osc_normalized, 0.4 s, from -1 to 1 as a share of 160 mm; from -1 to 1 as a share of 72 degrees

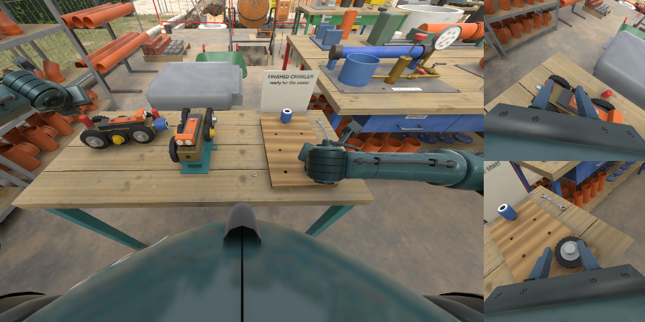R 427 -242 935, 64 -43 -64, -56 -83 0, 48. L 601 545 1005, 71 41 -58, 50 -87 -1, 44. Base. Head 0 50. Camera 106 0 1296, 64 0 -77, 0 -100 0

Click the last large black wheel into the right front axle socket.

[0.078, -0.099, -0.233, 0.000, 0.000, 0.000, 0.12, 0.000, 0.000, 0.000, 0.000, 0.000, 0.000, 0.21, 0.000, 0.000, 0.000, 0.000, 0.000]
